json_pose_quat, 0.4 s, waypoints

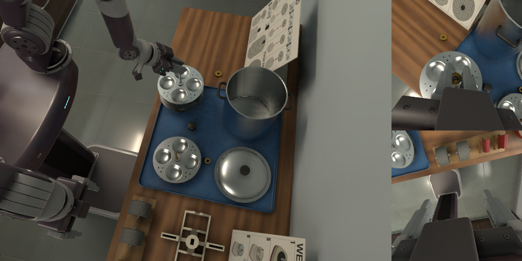R 333 -196 341, 0 0 -100, 0 -100 0, 94. L 417 338 212, 57 36 -73, 53 -85 0, 20. Base. Camera 606 -194 971, -10 37 -92, 97 24 0
{"right": {"position": [0.333, -0.196, 0.341], "rotation": [0.000, 1.000, 0.000, -0.001], "gripper": 0.094}, "left": {"position": [0.417, 0.338, 0.212], "rotation": [0.102, -0.895, -0.256, -0.350], "gripper": 0.020}, "base": [0.000, 0.000, 0.000]}

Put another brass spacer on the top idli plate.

{"right": {"position": [0.333, -0.197, 0.340]}, "left": {"position": [0.417, 0.338, 0.157], "gripper": 0.000}, "base": [0.001, -0.001, 0.000]}
